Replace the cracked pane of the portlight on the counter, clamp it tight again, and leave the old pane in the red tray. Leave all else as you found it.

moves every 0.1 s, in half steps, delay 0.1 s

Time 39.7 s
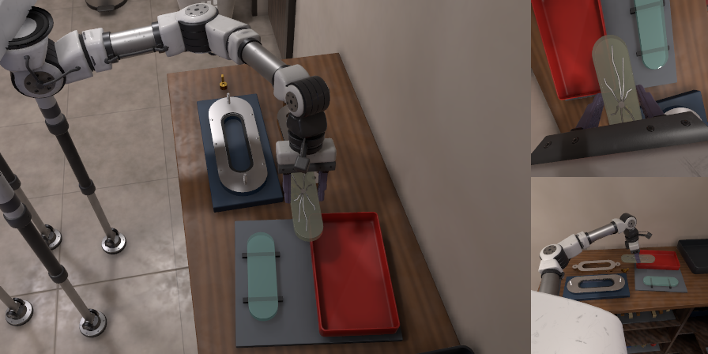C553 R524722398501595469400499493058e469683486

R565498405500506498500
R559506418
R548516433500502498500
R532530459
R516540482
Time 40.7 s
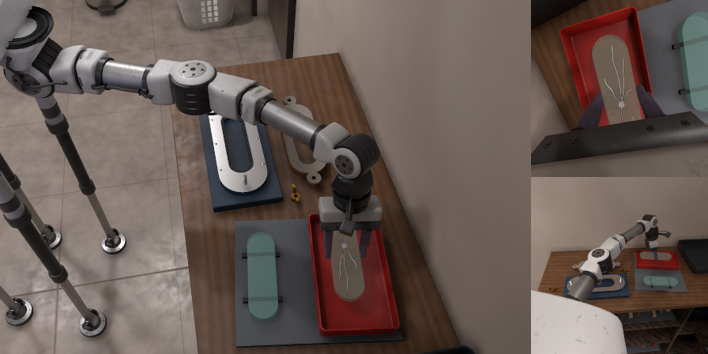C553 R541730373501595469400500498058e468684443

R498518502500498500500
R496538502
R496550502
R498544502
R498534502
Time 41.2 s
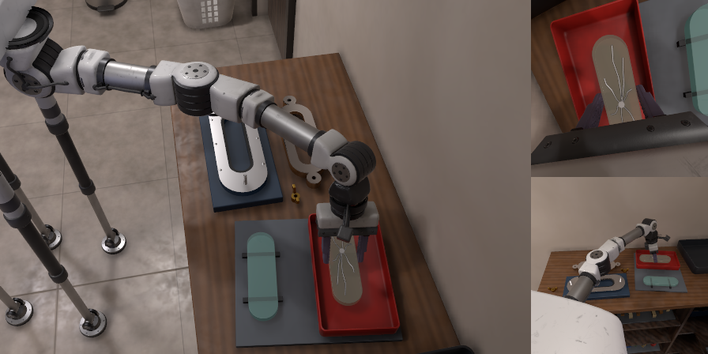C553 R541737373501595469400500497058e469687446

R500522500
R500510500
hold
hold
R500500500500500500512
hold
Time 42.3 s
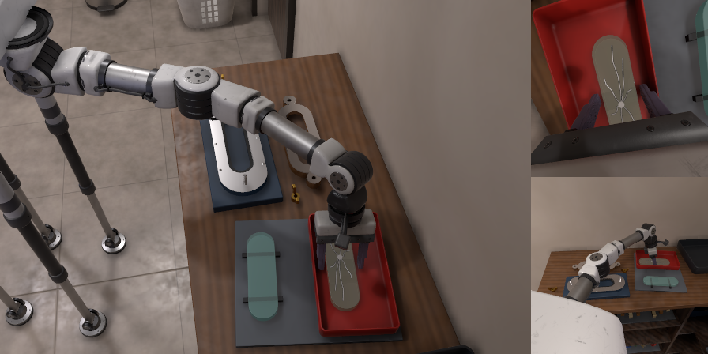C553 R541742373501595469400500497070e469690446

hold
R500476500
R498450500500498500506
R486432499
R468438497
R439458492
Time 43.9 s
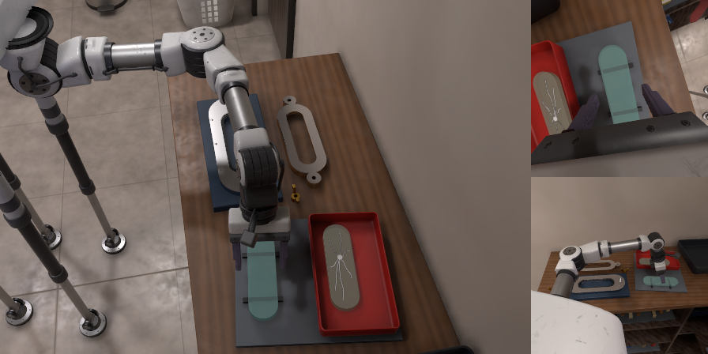C553 R500732368501595467400500498076e471686473

hold
hold
R502520500e500520502
R502538502500498500500
R502548502
R502540500
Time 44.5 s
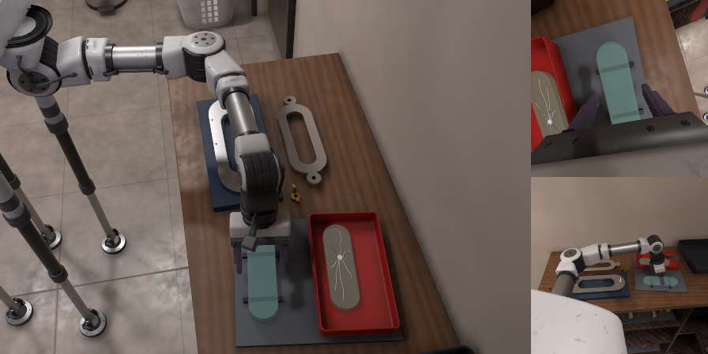C553 R500737368501595467400500497076e471689473

R500524500
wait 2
R500500500500500500460
R500500500500500500460
R500500500500500500460
hold
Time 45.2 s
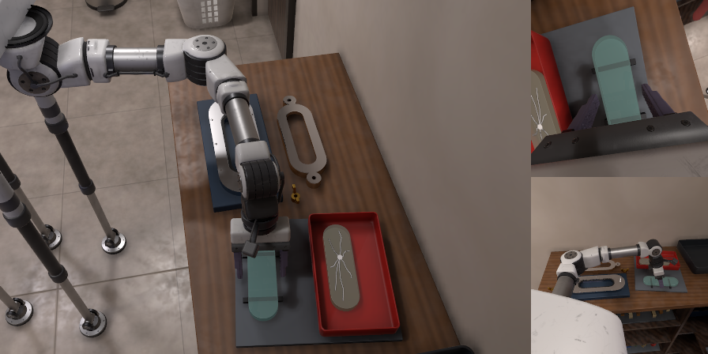C553 R500741368501595467400500497076e471692473

R500500500500500500460
R500500500500500500460
R500500500500500500490
R500500500500500500490
R500500500500500500490
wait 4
R500474498
R500446500
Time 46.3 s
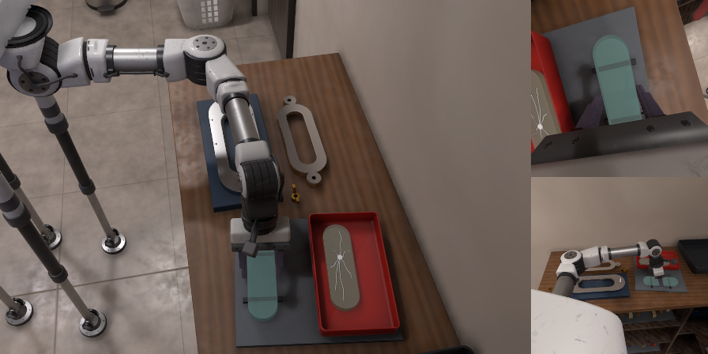C553 R500741368501595467400500497058e471692473

R500418504
R499408514
R494424539500498500500
R488450567500496500500
R485478598500494500500
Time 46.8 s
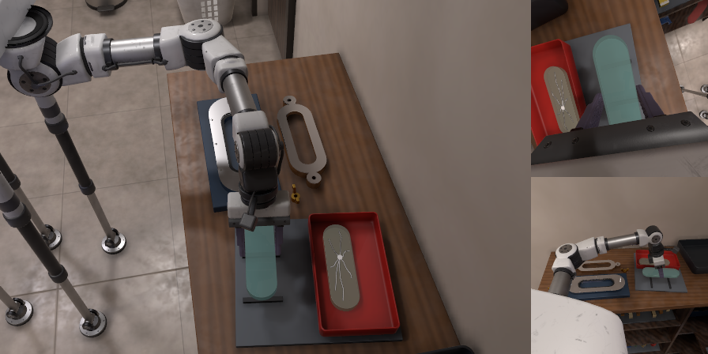C553 R499723373502595468400500496058e471683475

R483492616500494502500
R480500626500494502500
R478500627500496502500
R478500627500496500500
R480500626500494500500
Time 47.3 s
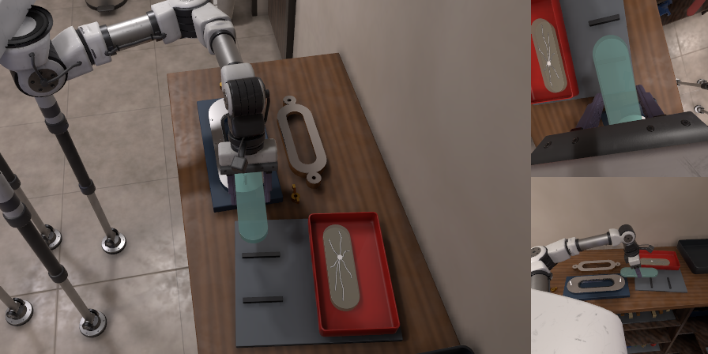C553 R494721403503595468400500491058e464683503

R480500628500494502500e434522607
R480500628500494502500
R478500629500494502500
R480500626500494500500
R481504618500494500500
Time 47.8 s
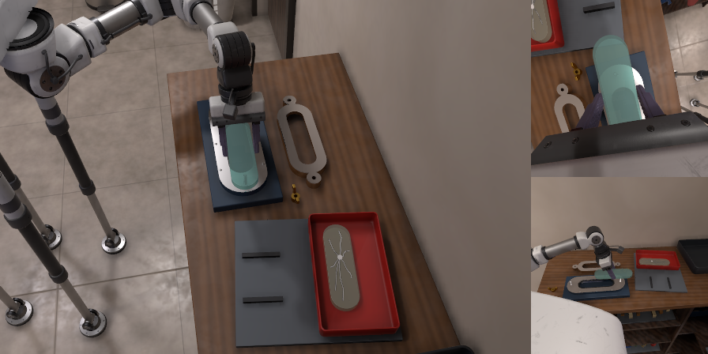C553 R489722436504595468401500486058e447687529

R484512604500494500500
R489528571
R494544539
R497552512
R498550504
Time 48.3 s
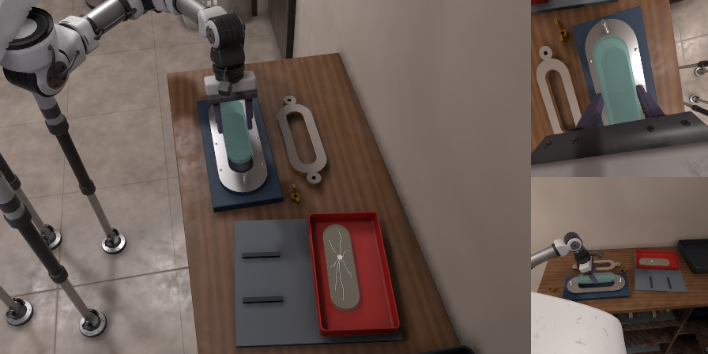C553 R486729455506595468402500483058e430693543

R498530500
hold
R500498500
hold
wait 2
R502504500
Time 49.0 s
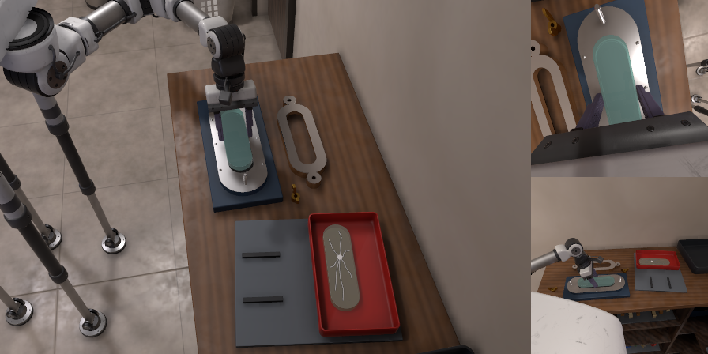C553 R486734455506595468402500483058e429697544

R504512502
R504514502
R502512502
R500506500
hold
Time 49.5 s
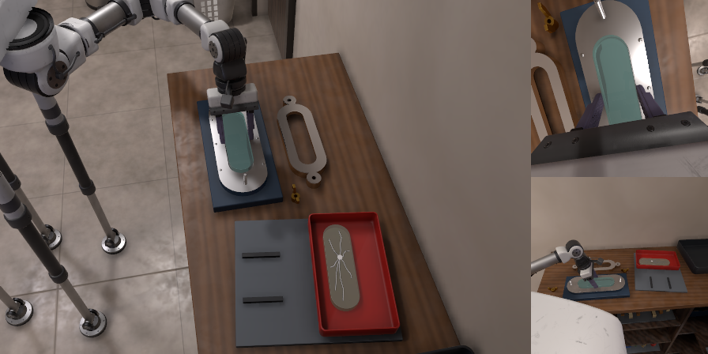C553 R487737455506595468402500482058e428698544

hold
R498502500500500502518
hold
hold
hold
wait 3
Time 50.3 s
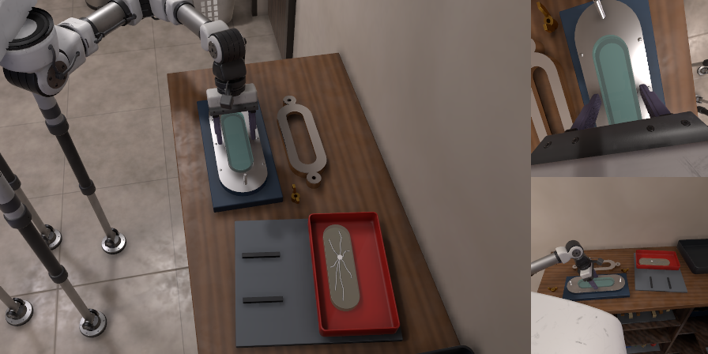C553 R487737455506595468402500482075e428698544

hold
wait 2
R502480500
R506460499500500500534
R520448502
R539454506
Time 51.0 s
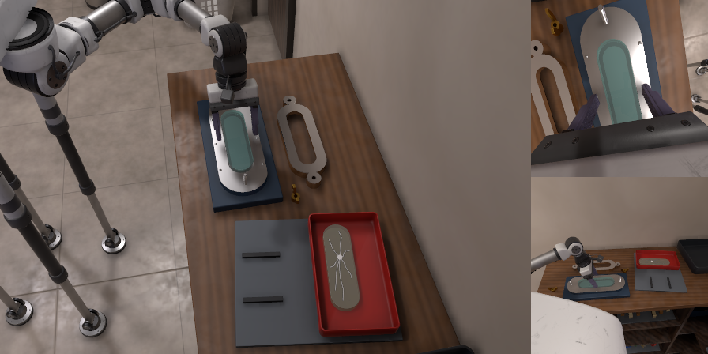C553 R487732455505595468402500482076e429696543

R569470512
R596488515498500500500
R612498520498500498500
R612502520498500498500
R604506518
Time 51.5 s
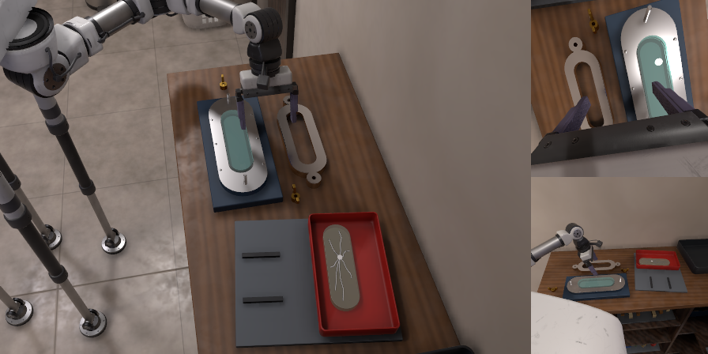C553 R509727459505594467402499483110e438692537

R592514515
R565526510500500498500
R537538507
R516544502
R506540501
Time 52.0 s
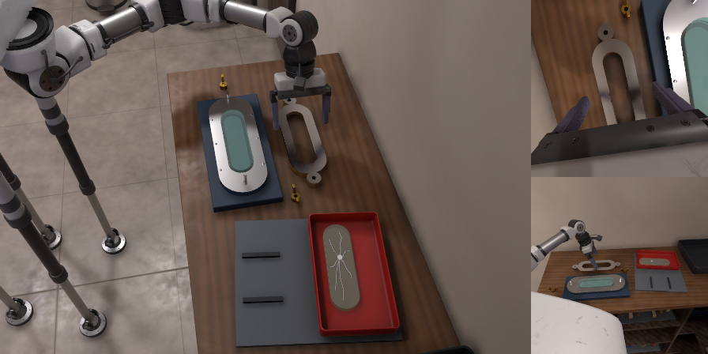C553 R526733461505594466401499483110e447693529

R500526500
hold
hold
hold
hold
R502518500
